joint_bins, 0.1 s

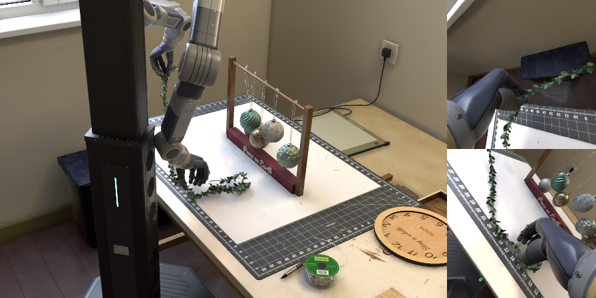R joints -3 -49 -22 62 61 42 -34, 31 -152 92, 4 -2 -100, 94 -34 4, 21, tips 15 29 124, 21 65 125, 4 65 125, -13 65 122, -28 67 109. L joints -37 48 51 28 -67 -70 99, 556 80 221, -5 -17 -98, -26 -95 18, 0, tips 15 -41 124, 22 -52 126, 6 -52 126, -12 -47 122, -28 -49 109. Torso joints 831. Camera -1387 -538 1088, 84 17 -51, 21 -98 3

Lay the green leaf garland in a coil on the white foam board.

128 130 128 124 127 129 130 35 128 128 128 128 127 128 128 128 128 128 128 128 128 128 128 128 128 128 128 128 128 128 0 128 128 128 128 128 128 128 128 128 128 128 128 128 128 128 128
